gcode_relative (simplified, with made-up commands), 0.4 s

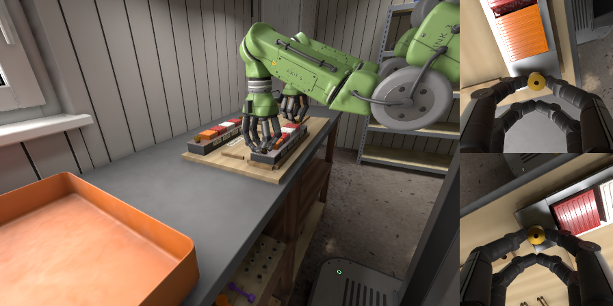R 400 -152 930, 0 0 -100, 41 91 0, 18, tips 18 -17 146, 18 17 147, -18 6 142, -18 -6 142. L 393 162 929, 0 0 -100, -95 31 0, 18, tips 19 17 146, 18 -17 146, -18 -6 142, -18 5 142. Base. Camera 156 652 1152, 52 -75 -40, -83 -55 -6

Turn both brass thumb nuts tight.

T1 G91 G1 X-10.9 Y-8.8 Z-0.9 A-0.4 B-0.2 C-49.4 S3.2
T2 G91 G1 X9.8 Y-9.9 Z-0.1 A-0.1 B0.2 C-49.3 S3.3
T2 M100 (middle) 0.0 1.3 0.4
